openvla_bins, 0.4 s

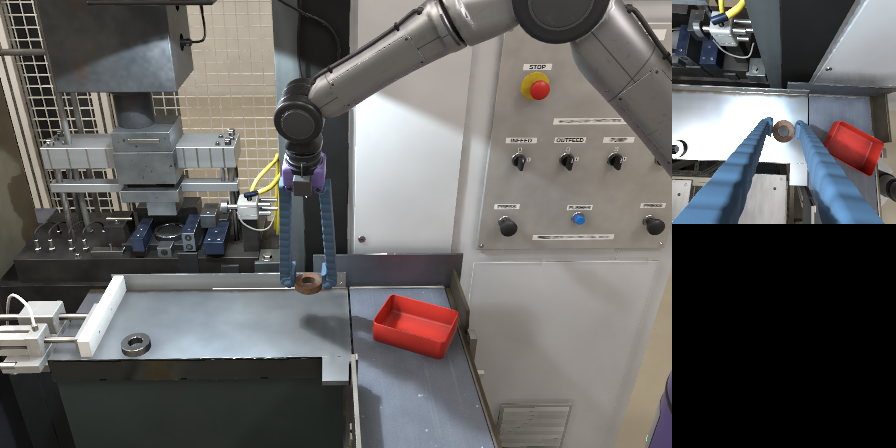R -59 110 1286, 0 74 67, 100 4 -4, 57. Camera 833, 0 -88 -47

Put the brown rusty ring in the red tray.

205 134 116 130 142 137 64
